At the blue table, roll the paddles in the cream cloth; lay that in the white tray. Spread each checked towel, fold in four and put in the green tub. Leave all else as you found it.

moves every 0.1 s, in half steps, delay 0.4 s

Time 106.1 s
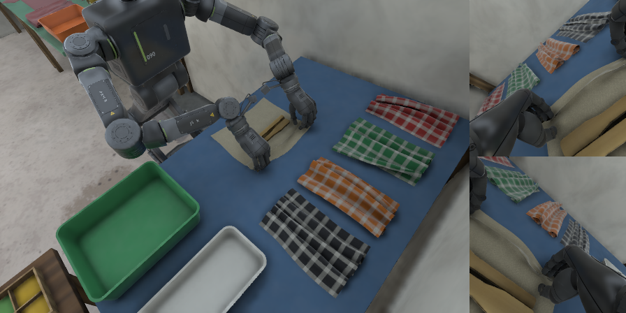C552 R501679384501600499575498434015t515528625i521557626m504560626r488562622l472563609e408626370 L541679422502600498435503576014t515471625i521443626m504440625r487441622l472437609e515637520

Rt500507499m500495500r500495500l500495500 Lt500493500m500505500r500505500l500505500
Rt500506499m500495500r500495500l501495500 Lm500505500r500505500l500505500
Rt500504499i500499500r500494500l501495500 Lt501494500m500505500l500505500
Rt501512497i499494498m501498499r500495500l500495500 Lt501492499i500501500
Rt502520493i499490496m501496497 Lt501491499
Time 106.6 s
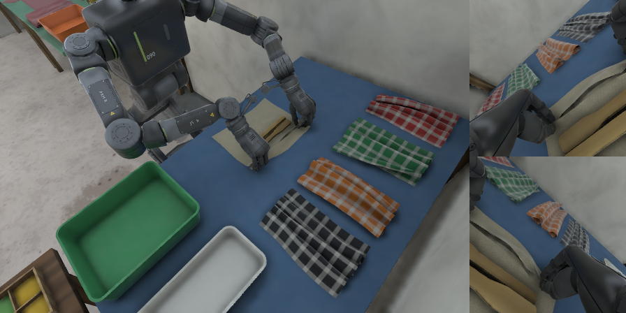C552 R501679384501600499575498434001t515534625i521549625m504552625r488554622l472557609e408626370 L541679422502600498435503576000t514464624i521452625m504448625r487449622l472446609e515637520

R497502499t503526490i498487494m501494496l500498500 Lt501492498i499500500
Lt502484494i499506497m501505497
Lt503476491i498511496m501508496
Lt503474489i499511495m501509495
L497504503
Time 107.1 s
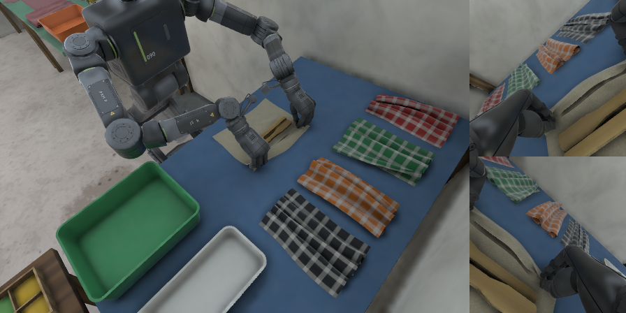C552 R501679384501600499575498434000t515536625i521549625m504550625r488547622l472549609e408626370 L541679422502600497435503576000t514461626i522451625m504451627r487453622l472451609e515637520

R496502502m500496498
R494502502 L496504506
R493502503 L494504507i495510496
R491502504 L493504509
R490502506 L491504510
